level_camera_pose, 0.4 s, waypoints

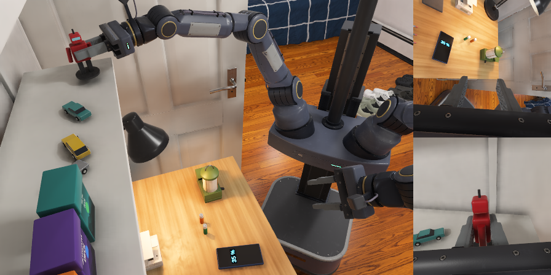R -322 308 675, -87 9 -49, -49 -4 87, 23. L 242 609 461, -61 64 45, -15 -66 74, 48. Camera 1707, -3 66 75, 100 5 0
R419577419413509451451496587023 L561652365439564545485434574048

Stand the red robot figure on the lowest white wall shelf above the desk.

R413579422410509456456500590001
